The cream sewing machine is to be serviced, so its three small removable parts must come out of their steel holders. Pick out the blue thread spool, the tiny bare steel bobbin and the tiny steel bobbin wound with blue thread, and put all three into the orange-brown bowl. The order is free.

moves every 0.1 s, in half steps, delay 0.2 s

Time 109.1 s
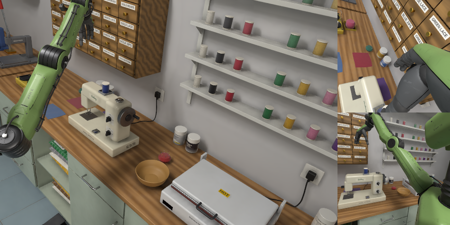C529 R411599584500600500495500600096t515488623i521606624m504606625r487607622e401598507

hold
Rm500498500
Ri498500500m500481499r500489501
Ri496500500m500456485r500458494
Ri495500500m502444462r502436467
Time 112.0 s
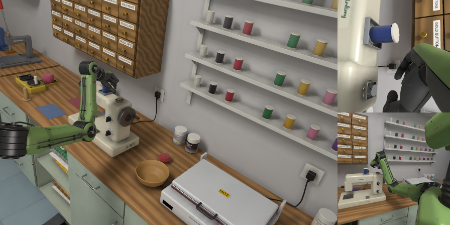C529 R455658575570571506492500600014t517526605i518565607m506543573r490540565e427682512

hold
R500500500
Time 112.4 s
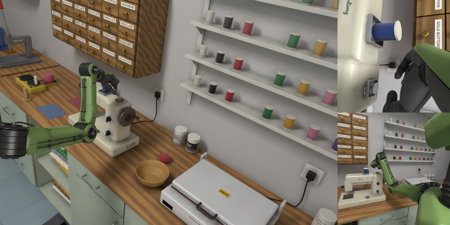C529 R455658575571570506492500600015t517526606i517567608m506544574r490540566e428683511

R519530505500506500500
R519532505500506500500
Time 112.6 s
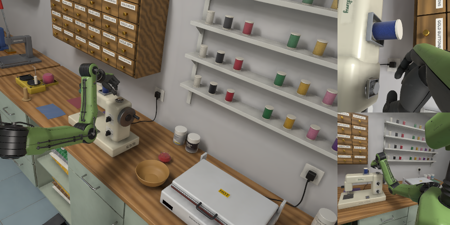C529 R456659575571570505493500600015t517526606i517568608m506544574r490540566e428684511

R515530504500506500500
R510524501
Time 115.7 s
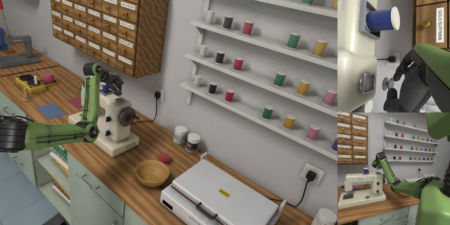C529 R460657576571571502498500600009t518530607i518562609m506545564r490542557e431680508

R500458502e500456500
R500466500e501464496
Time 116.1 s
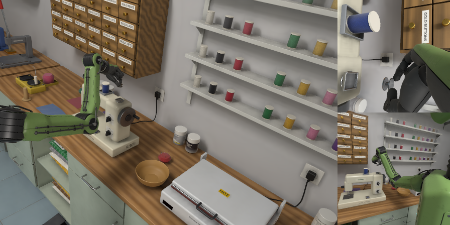C529 R460647576571571502498500600009t518530607i518562609m506545564r490542557e431669508

hold
hold
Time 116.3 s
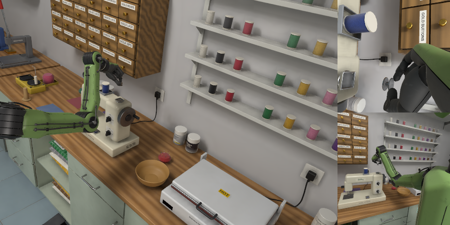C529 R460646576571571502498500600009t518530607i518562609m506545564r490542557e431667508

hold
R496506486
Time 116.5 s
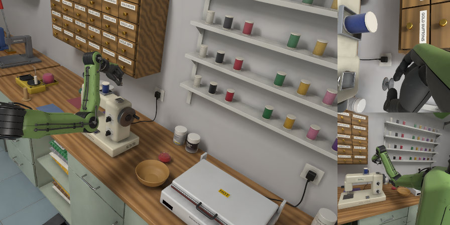C529 R460646576571571502498500600009t518530607i518562609m506545564r490542557e431667508

R492518475500504498500
R488532457499506496500
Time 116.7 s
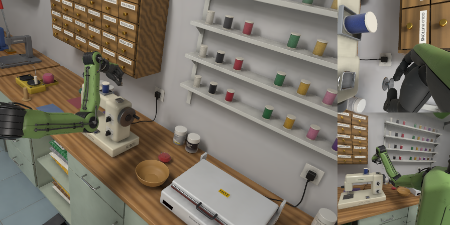C529 R460646576571571502498500600009t518530607i518562609m506545564r490542557e431667508

R484544444501508494500
R482554432501510494500
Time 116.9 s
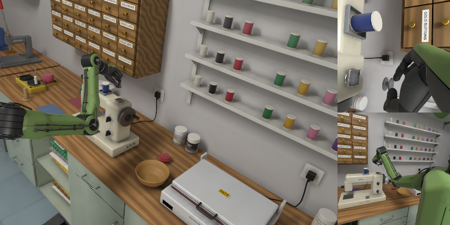C529 R459649572571570501499500600009t518530607i518562609m506545564r490542557e432669506

R481560426501512496500
R485564423501512496500
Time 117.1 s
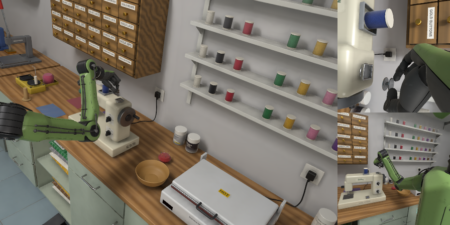C529 R457654565573568499502499600009t518530607i518562609m506545564r490542557e434674501

R491566425501514496500
R499568427502516498500
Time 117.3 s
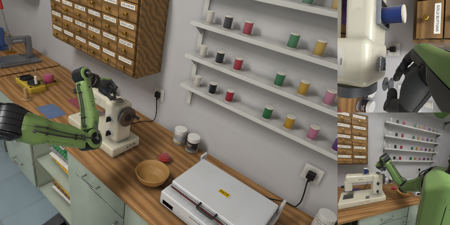C529 R455661557574567496507498600009t518530607i518562609m506545564r490542557e438679493

R508570430502518500500
R521572434500522500500
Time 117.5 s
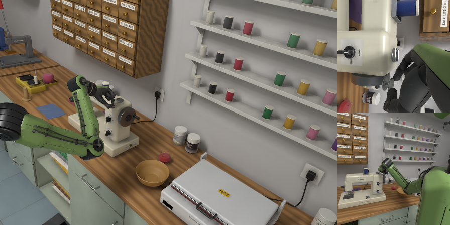C529 R454668549575566493512497599009t518530607i518562609m506545564r490542557e442683484

R534572440498528502500
R547566451500532502500
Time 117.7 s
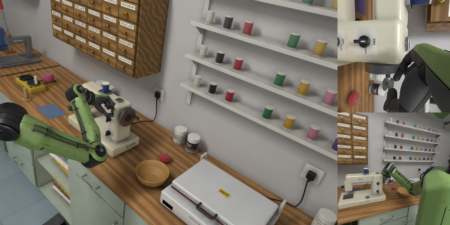C529 R456676541575565489519496598009t518530607i518562609m506545564r490542557e447684474

R557562459500536502500
R566556466500538502500
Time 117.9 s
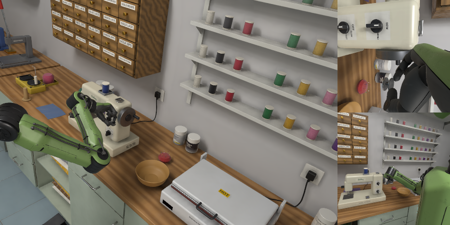C529 R460684534573566480529496596009t518530607i518562609m506545564r490542557e451682465

R571552471500538500500
R577548475502536500500
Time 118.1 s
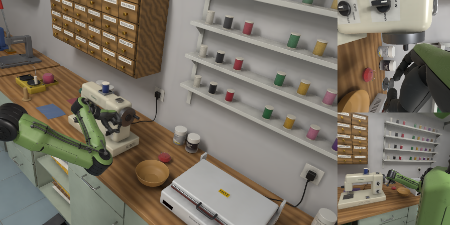C529 R467690530569566470542496591009t518530607i518562609m506545564r490542557e455679460

R581544476502536498500
R585544473502536498500
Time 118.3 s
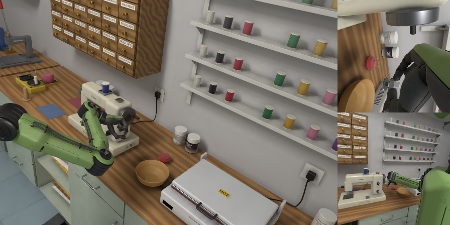C529 R474696526564566461555496584009t518530607i518562609m506545564r490542557e456678458

R587542471502534498500
R588542469502532498500
